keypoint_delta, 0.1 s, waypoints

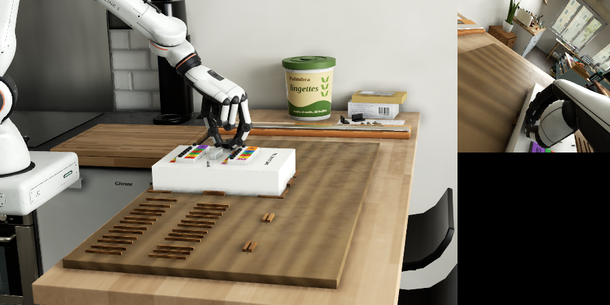R -22 444 1831, 0 100 1, 94 1 -34, 18, tips 21 46 176, 35 85 178, 8 86 178, -14 61 79, -31 60 72. Base. Camera 544, -1 25 97, 100 4 0

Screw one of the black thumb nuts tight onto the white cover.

R499500502520500501481500492t502513496i497492498m500493498r500500500l501500500 B500500500
